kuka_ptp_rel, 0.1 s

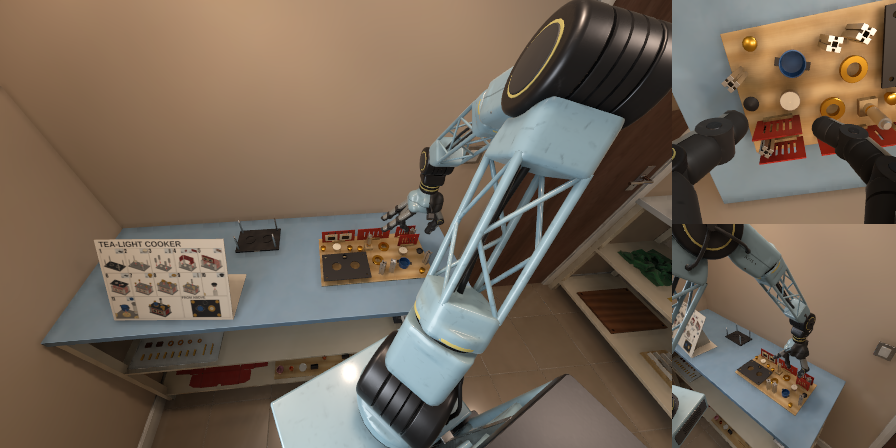R joints 69 26 29 116 -18 44 -84, 457 -406 1089, -1 0 -100, 58 81 -1, 55, tips 0 -43 176, 30 120 161, 0 35 178, -30 120 161. Torso joints 603. Base. Camera 12 165 1758, 63 -33 -70, -46 -89 0

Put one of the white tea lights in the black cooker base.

PTP_REL {A1 -1.25, A2 1.89, A3 -1.02, A4 -0.99, A5 -0.63, A6 -0.87, A7 1.83}
GRIP(50.9)
SET_thumb({thumb_x 0.0, thumb_y 0.9, thumb_z 0.4})
SET_middle({middle_x 0.0, middle_y 3.6, middle_z 0.8})
